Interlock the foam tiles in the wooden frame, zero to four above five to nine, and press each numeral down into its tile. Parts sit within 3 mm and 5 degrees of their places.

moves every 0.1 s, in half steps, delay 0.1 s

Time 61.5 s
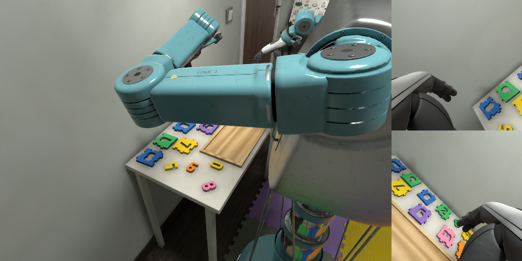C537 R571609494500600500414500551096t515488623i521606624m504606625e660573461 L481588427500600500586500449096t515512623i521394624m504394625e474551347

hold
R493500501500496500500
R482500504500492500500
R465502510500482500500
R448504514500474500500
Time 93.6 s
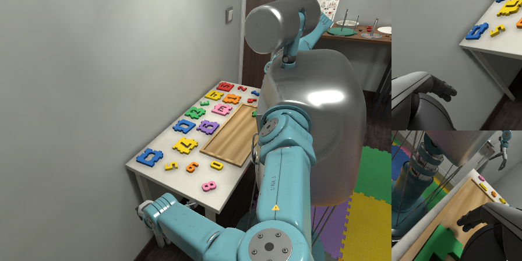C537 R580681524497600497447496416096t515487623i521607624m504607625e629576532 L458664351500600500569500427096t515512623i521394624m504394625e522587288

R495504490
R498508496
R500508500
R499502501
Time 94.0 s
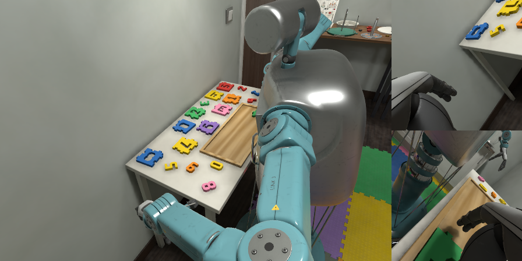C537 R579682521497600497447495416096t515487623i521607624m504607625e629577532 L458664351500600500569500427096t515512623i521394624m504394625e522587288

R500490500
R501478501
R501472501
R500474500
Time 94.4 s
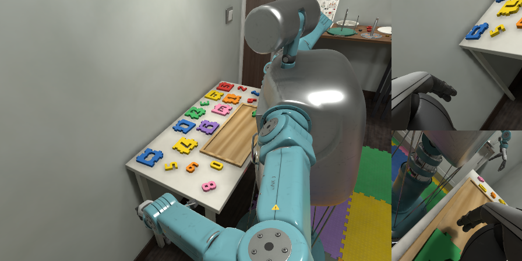C537 R579679522497600497447495416096t515487623i521607624m504607625e630575531 L458664351500600500569500427096t515512623i521394624m504394625e522587288

R499484499
hold
R500500500
hold
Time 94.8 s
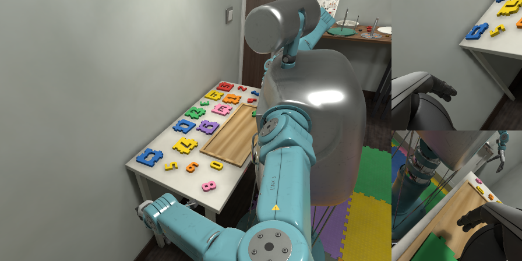C537 R579676522497600497447495416096t515487623i521607624m504607625e631574530 L458664351500600500569500427096t515512623i521394624m504394625e522587288

B500500501
B500499510
B501499527
B502498544
B502497555
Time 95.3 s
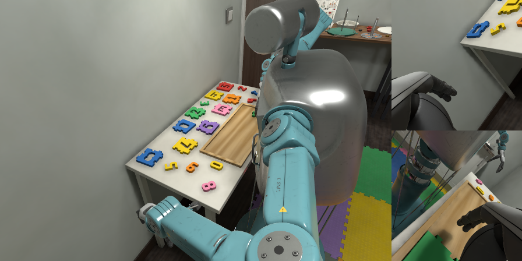C537 R575676522497600496450495414096t515487623i521607624m504607625e626574531 L461664347500600499571500430096t515512623i521394624m504394625e526587286

B502497557
B502497552
B502498541
B501499524
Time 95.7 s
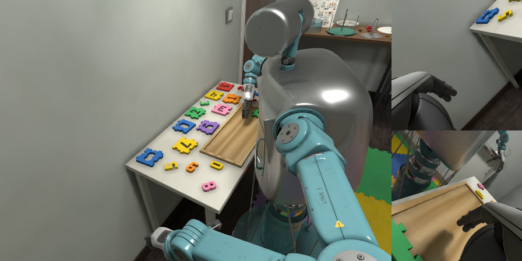C537 R556676520497600496465495406096t515487623i521607624m504607625e604574538 L472664328500600500582500443096t515512623i521394624m504394625e548587279

hold
hold
hold
hold
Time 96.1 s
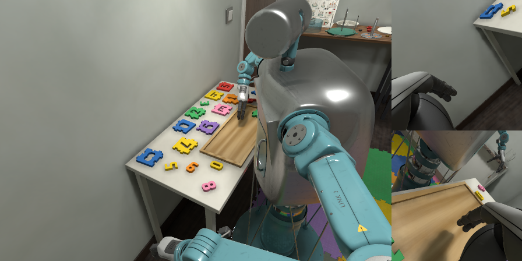C537 R551676519498600496469495405096t515487623i521607624m504607625e599574539 L476664324500600499584500446096t515512623i521394624m504394625e553587278

hold
R491494494
R478490488
R457488476500502500500
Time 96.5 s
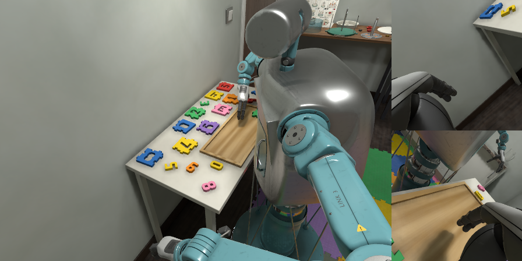C537 R550676518497600496469495405096t515487623i521607624m504607625e599574539 L476664324500600499584500446096t515512623i521394624m504394625e553587278

R438490465
R416494453500504500500
R400496444502506499500
R391498438
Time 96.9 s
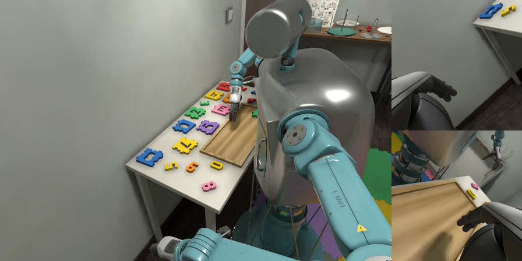C537 R537674511498600496467496406096t515487623i521607624m504607625e592576543 L476664324500600499584500446096t515512623i521394624m504394625e553587278

R387498436500504500500
R387500436500506500500
R387500436500506500500
R387498436500506500500
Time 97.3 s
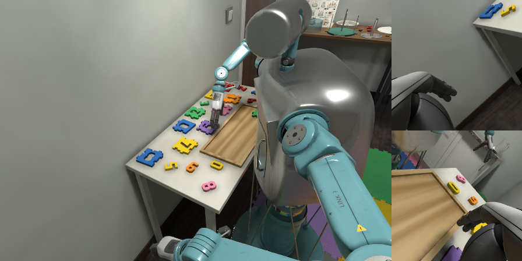C537 R511674496499600497464497407096t515487623i521607624m504607625e569592549 L476664324500600499584500446096t515512623i521394624m504394625e553587278

R387498436500506500500
R386500437501506502500
R386500437501506502500e397566468
R387500436500506500500
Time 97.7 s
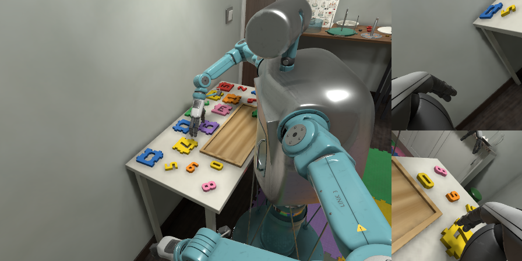C537 R489674484499600497461497408096t515487623i521607624m504607625e553606547 L476664324500600499584500446096t515512623i521394624m504394625e553587278

R387500436500506500500
R389500437501506502500
R389500437503506501500
R390508439
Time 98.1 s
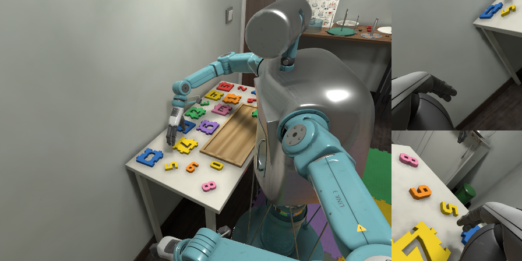C537 R465674470499600498457498410096t515487623i521607624m504607625e530617535 L476664324500600499584500446096t515512623i521394624m504394625e553587278

R395518440501504502500e416514417
R411526449501504502500
R428532461501504502500
R452532474
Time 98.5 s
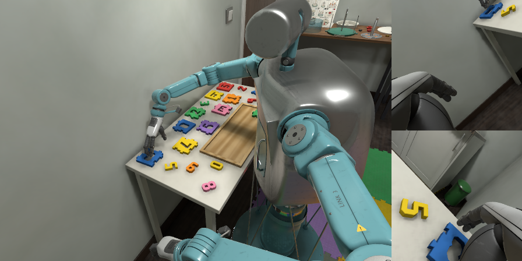C537 R443676457500600499454499411096t515487623i521607624m504607625e512621517 L476664324500600499584500446096t515512623i521394624m504394625e553587278

R469524487
R486514497501502502500
hold
hold
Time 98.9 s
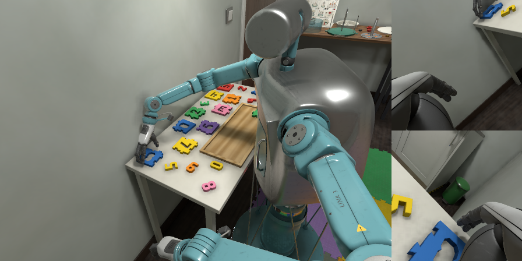C537 R435681453500600499453499412096t515487623i521607624m504607625e507623508 L476664324500600499584500446096t515512623i521394624m504394625e553587278

hold
hold
R500510500t500503501i500497501m500497500
R498520501t500505502i500495502m500494500
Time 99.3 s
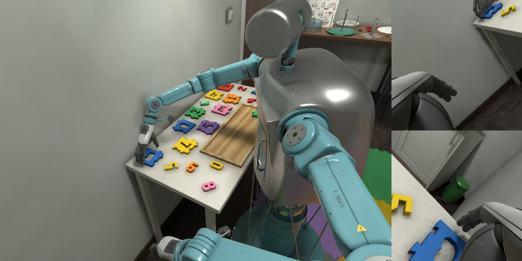C537 R435682454500600499453499412096t515487623i521606624m504607625e507623508 L476664324500600499584500446096t515512623i521394624m504394625e553587278

R498520501498500501500m500495500
R500516500m500495500
Rt500505500i500495500m500495500
Rt500505500i500497500m500495500
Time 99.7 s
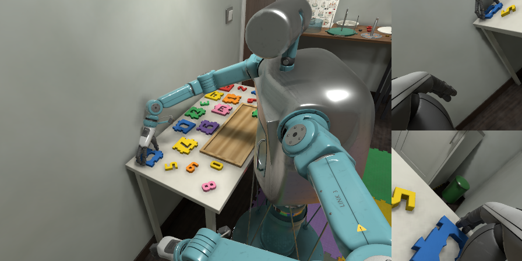C537 R435686454499600498453498412092t515493624i521601626m504600625e507625508 L476664324500600499584500446096t515512623i521394624m504394625e553587278

Rt500505500i500496500m500495500
Rt499500500i500496500m500495500
R500496500t500499500m500500501
R500476500t500504501i500501500m500499500
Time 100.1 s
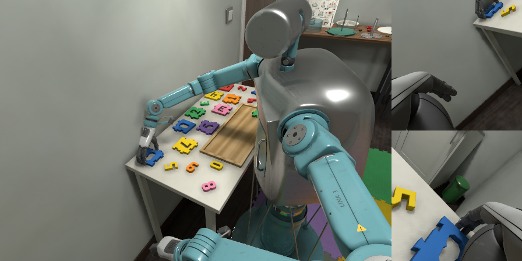C537 R435686454499600498453498412087t515494624i521596626m504596625e507625508 L476664324500600499584500446096t515512623i521394624m504394625e553587278

R500456500t501507501i500502500
R506450498500496500500
R517456496500488500500t500504500i500499500
R531468492500476500500t499502500
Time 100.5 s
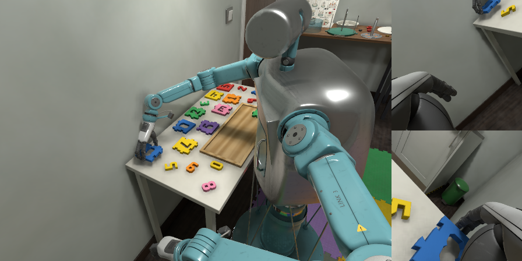C537 R436677453499600499455498411085t516497625i521598626m504598625e507622510 L476664324500600499584500446096t515512623i521394624m504394625e553587278

R543480488502466499500
R559490484502456499500e506494513
R573496480500446500500e506498513
R580500480500440500500t500503500i500498500m500497500
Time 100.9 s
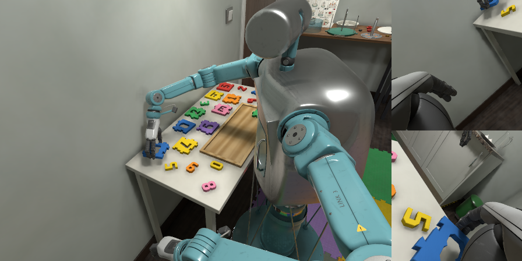C537 R447673450499600499481499402085t515497624i521598625m504597625e508620513 L476664324500600500584500446096t515512623i521394624m504394625e553587278

R583502481502438499500
R582502479501438497500
R584502478501438497500
R583502476502438499500
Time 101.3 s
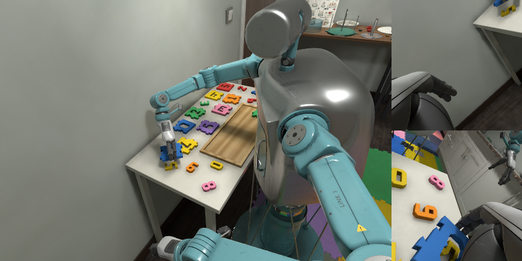C537 R464673446499600499526499403084t515498624i521597625m504596625e509622514 L476664324500600499584500446096t515512623i521394624m504394625e553587278

R584500478502438499500
R582500479501440497500e491500487
R578502479501442497500e489498483
R565500483502450499500
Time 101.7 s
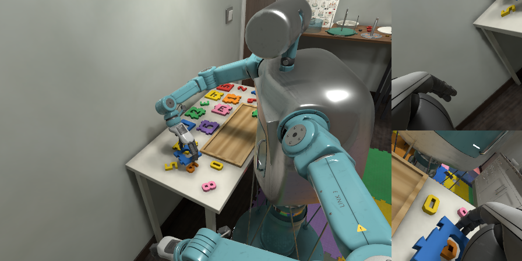C537 R482673442499600500566500425083t515498624i521596625m504596625e509623512 L476664324500600499584500446096t515512623i521394624m504394625e553587278

R552500487502460499500t501504501i500498501m500497501
R535500491499474498500
R522500493499484498500
R509500496
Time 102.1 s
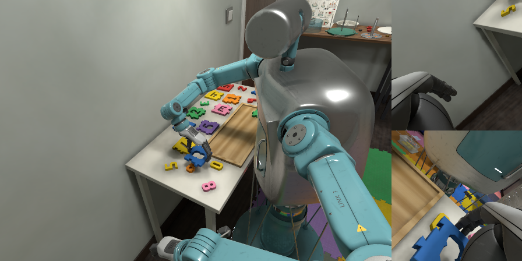C537 R492673439500600500583500444082t516498624i521596626m504595626e507623509 L476664324500600499584500446096t515512623i521394624m504394625e553587278

hold
hold
B498498500
R500500500 B494494500
B488487500
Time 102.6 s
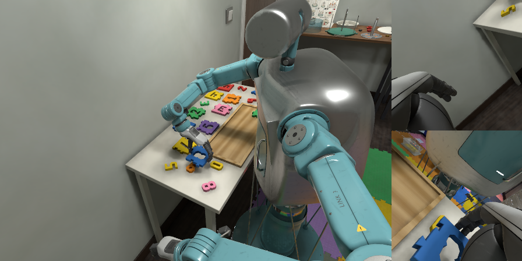C537 R493673439500600500584500446081t516499625i521596626m504595626e507623509 L476664324500600500584500446096t515512623i521394624m504394625e553587278

B481479500
Rt499503500 B475473500
B470468500
B465462500
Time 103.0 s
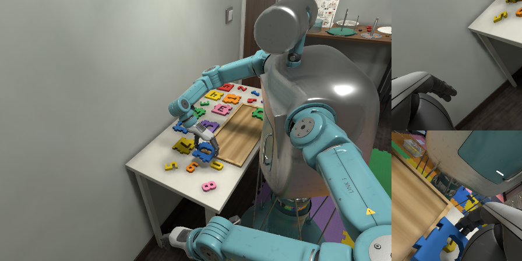C537 R501673447500600500584500446081t516499625i521595626m504595626e515623517 L484664332500600500584500446096t515512623i521394624m504394625e561587286

B461458500
B458455500
B457453499
B455451499
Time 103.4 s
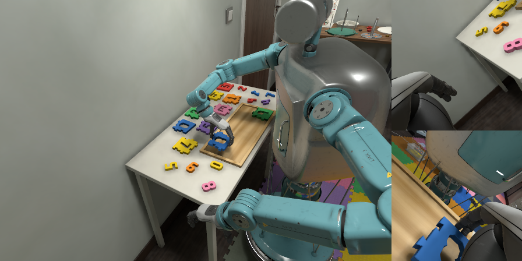C537 R519673464500600500584500446081t515500624i521595626m504595626e534623534 L503664349500600499584500446096t515512623i521394624m504394625e580587303

B455451500
B455452500
B457453500
B459455500
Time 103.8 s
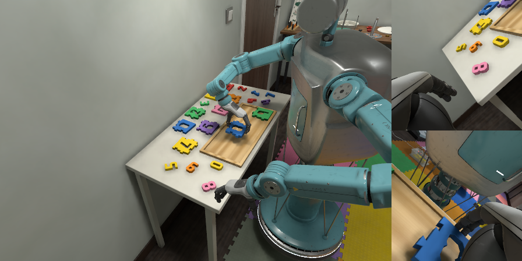C537 R541673485500600500584500446080t515500624i521595626m504595626e555623554 L524664370500600499584500446096t515512623i521394624m504394625e601587324

B462459500
B466464500
B471469500
B477475500
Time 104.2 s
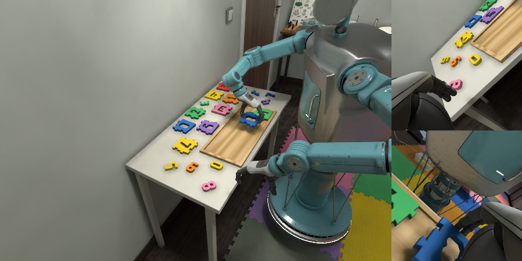C537 R562673504500600500584500446080t515500624i521595626m504595626e577623575 L544664389500600499584500446096t515512623i521394624m504394625e623587344

B483481500
B489488500
B495495500
hold
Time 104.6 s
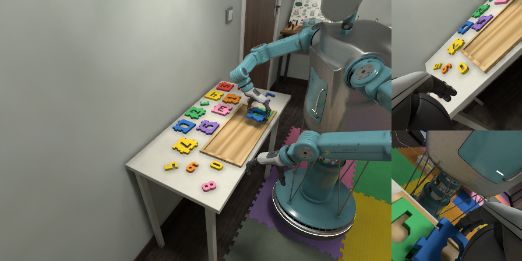C537 R569673510500600500584500446080t515500624i521595626m504595626e583623580 L552664396500600499584500446096t515512623i521394624m504394625e629587349

hold
hold
hold
hold
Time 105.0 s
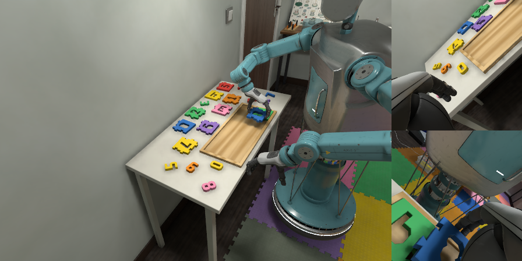C537 R569673510500600500584500446080t515500624i521595626m504595626e583623580 L551664395500600499584500446096t515512623i521394624m504394625e629587349

hold
R499508498
R498516497
R497520495499500498500
R498518494499498498500
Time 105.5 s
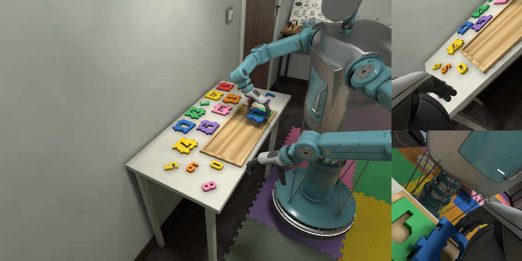C537 R568675510500600500584500445080t515500624i521595626m504595626e583624579 L552664395500600499584500446096t515512623i521394624m504394625e629587350

hold
R500504500
hold
hold
R499506498497500499500
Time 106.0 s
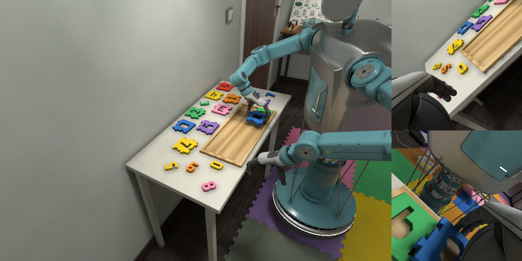C537 R568678509501600499584499446080t515500624i521595626m504595626e583625578 L552664396500600499584500446096t515512623i521394624m504394625e629587350

R498514497495500496500
R498520497
R499522498497500499500
R499518498
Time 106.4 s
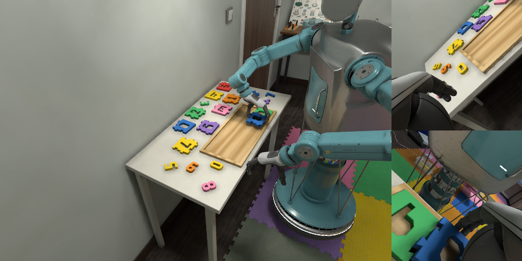C537 R568680509503600497584496446080t515500624i521595626m504595626e583627578 L552664395500600499584500446096t515512623i521394624m504394625e629587350

R500512500
R500506500
hold
hold
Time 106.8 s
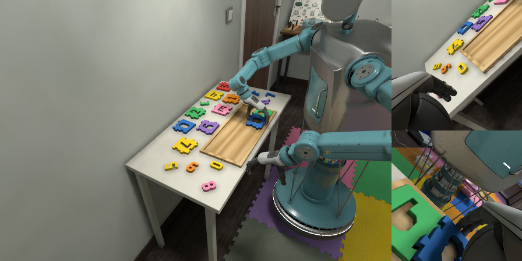C537 R568683509502600496584496446080t515500624i521595626m504595626e584628577 L552664395500600499584500446096t515512623i521394624m504394625e629587350

Rt500501500m500499500
Rt500499500i500501500m500500501
Rm500501500
Rt500498500i500502500m500502500
Rt500498500i500503500m500503499
Rt500497500i500503500m500503500
Rt500493500i500505499m500506500
Rm500505500
hold
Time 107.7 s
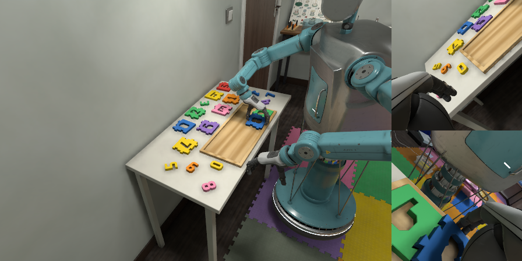C537 R568683509502600496584496446093t515493624i521601626m504601626e584628577 L552664395500600499584500446096t515512623i521394624m504394625e629587350

hold
hold
hold
R500478500
R498458501
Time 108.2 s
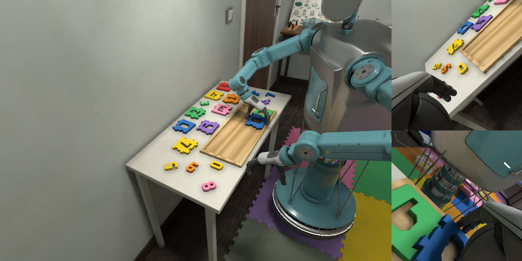C537 R568681509502600496584496446096t515491624i521603625m504603626e584628577 L552664395500600499584500446096t515512623i521394624m504394625e629587350

R492466513
R487488528
R477500544
R471500551
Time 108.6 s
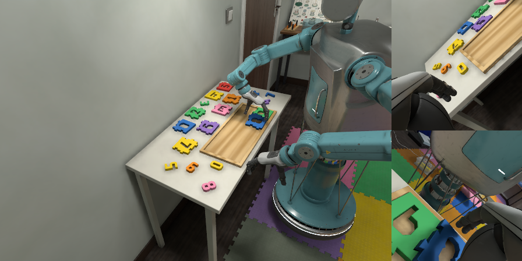C537 R566677513502600496584496446096t515491624i521603625m504603626e584625580 L552664395500600499584500446096t515512623i521394624m504394625e629587350

R473500547
R480502535
R490508521
R497516507
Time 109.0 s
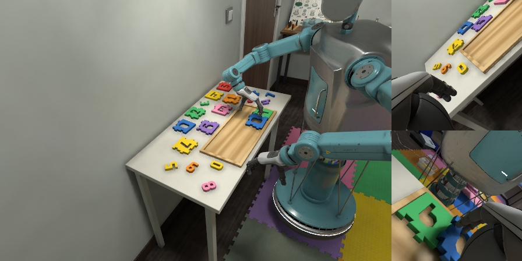C537 R561678522502600496584496446096t515491624i521603625m504603626e585624583 L552664395500600499584500446096t515512623i521394624m504394625e629587350

R502518499
R501518497e498500497
R500516500
R500514500
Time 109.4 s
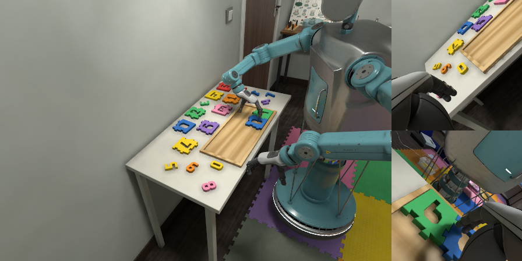C537 R561681522502600496584496446096t515491624i521603625m504603626e585625583 L552664395500600499584500446096t515512623i521394624m504394625e629587350

R500510500
hold
R500494500
R500482500
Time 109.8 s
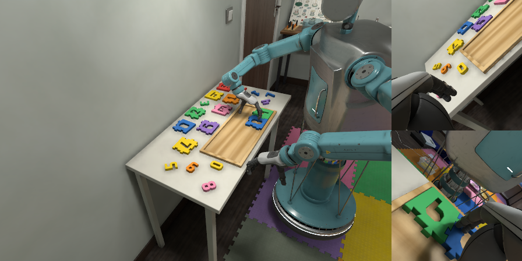C537 R561683522503600496584496446096t515491624i521603625m504603626e585625582 L552664395500600499584500446096t515512623i521394624m504394625e629587350

R500472500
R500472500
R500484500
hold
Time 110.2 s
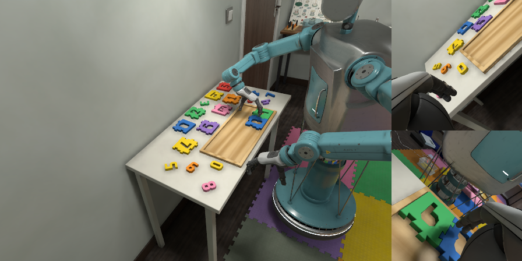C537 R561677522502600496584496446096t515491624i521603625m504603626e585623584 L552664395500600499584500446096t515512623i521394624m504394625e629587350

hold
R496492508500504500500t500498499i500502499m500502499
R489486517500510500500t500496499i500504499m500504499
R480484531502522499500
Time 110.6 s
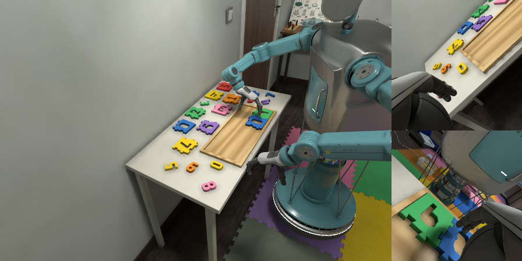C537 R560676523502600496582496444096t515490623i521604625m504605625e586622585 L552664395500600500584500446096t515512623i521394624m504394625e629587350

R472488545502532499500
R461490560502542499500
R454496572502550499500
R450498579502556499500
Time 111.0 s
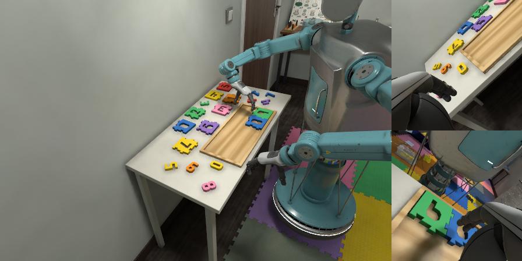C537 R553674534502600497566496425096t515487623i521607624m504607625e589621590 L552664395500600500584500446096t515512623i521394624m504394625e629587350

R449500582503558501500e531484539
R448500581503558501500e528482534
R446500582501558502500
R446500582501558502500
